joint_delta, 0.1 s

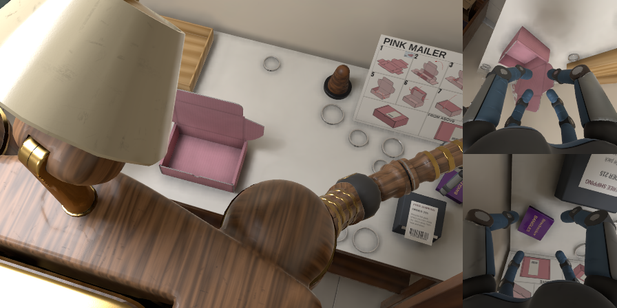R joints 25 37 30 61 -17 -94 -108, 616 -702 894, 0 1 -100, 55 83 1, 118, tips 0 -69 179, 68 0 179, 0 68 179, -69 0 179. L joints 6 -15 19 132 47 -106 -96, 455 243 1016, 33 -54 -77, 8 83 -55, 50, tips 0 34 179, 34 0 179, 0 -35 179, -35 0 179. Torso joints 544. Base. Camera -107 -246 2301, 39 13 -91, 29 -96 -1

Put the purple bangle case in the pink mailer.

R500500498497497503502501t500500500i500500500m500500500r500500500 L500500499500499500501501t500499500i499500499m500500500r500500500 B500500500
